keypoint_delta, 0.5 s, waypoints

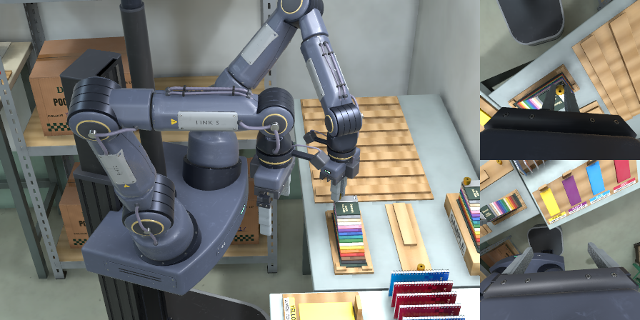R 36 856 966, 0 100 0, -34 0 -94, 110. L 207 1092 1281, 0 100 0, 63 0 77, 16. Base. Camera 1170, -2 61 80, 100 4 0

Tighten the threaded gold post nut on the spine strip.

R500500500 L501500500507500513491500487 B500500500
